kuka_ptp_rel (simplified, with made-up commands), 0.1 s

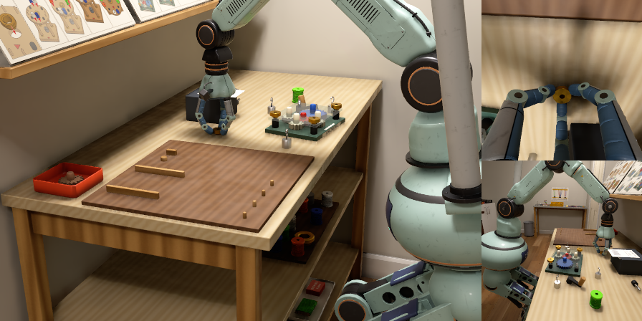R joints 15 32 89 4 48 12, 509 -141 16, 0 0 -100, 87 -49 0, 24, tips 0 -20 146, 18 11 146, -17 10 146. Torso joints 155. Base. Camera -100 1387 554, 32 -88 -36, -94 -33 -1

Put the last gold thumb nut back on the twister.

PTP_REL {A1 0.07, A2 -0.50, A3 0.00, A4 -0.01, A5 0.50, A6 -0.54}
GRIP(9.3)
